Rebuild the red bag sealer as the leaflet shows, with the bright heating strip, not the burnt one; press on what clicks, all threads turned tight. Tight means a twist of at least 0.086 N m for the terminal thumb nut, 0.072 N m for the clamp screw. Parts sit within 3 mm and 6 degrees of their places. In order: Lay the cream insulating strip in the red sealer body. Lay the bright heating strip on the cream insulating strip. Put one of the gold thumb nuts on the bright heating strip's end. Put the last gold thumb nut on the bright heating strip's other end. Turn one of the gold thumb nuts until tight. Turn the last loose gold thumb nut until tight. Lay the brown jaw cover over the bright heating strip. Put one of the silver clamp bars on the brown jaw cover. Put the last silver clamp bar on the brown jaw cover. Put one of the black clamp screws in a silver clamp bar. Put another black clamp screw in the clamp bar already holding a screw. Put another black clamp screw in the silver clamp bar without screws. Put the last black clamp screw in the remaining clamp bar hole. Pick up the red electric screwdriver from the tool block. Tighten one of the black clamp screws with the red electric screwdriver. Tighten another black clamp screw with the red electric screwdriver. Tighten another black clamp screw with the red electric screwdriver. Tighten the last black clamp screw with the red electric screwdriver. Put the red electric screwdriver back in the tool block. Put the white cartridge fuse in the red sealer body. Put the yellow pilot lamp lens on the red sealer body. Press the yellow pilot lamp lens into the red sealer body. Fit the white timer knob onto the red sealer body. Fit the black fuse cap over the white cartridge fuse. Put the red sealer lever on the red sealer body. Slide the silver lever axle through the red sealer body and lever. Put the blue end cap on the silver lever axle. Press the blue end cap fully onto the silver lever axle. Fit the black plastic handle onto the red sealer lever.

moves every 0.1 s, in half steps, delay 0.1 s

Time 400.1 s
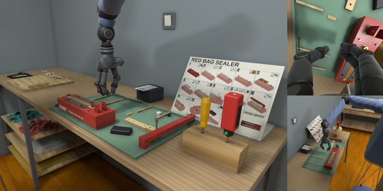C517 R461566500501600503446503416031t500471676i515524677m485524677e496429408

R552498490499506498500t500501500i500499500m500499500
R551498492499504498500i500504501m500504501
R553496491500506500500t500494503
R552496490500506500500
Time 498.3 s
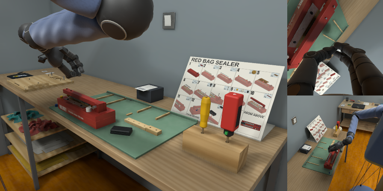C517 R422543502544566561505430572000t500492676i515506678m485506678e485485375

R470498511520542530500e484526532
R471498513521540528500e490514537
R473496512519538529500e488518532
R471498509519538529500e483526525
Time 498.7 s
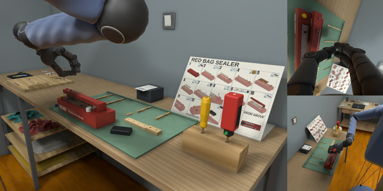C517 R416542505547567557541426554000t500492676i515506678m485506678e482490384

R470498507519538527500e485520529
R473496508518538525500e485518531
R471498509518536525500
R470498507518536525500
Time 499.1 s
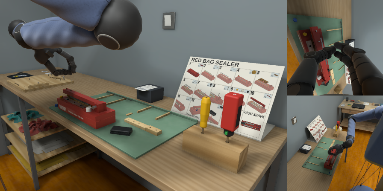C517 R410542506548569553567432528000t500492676i515506678m485506678e479493392

R472496506517534523500
R473498503516532521500
R473498503516532521500
R473498503514532520500
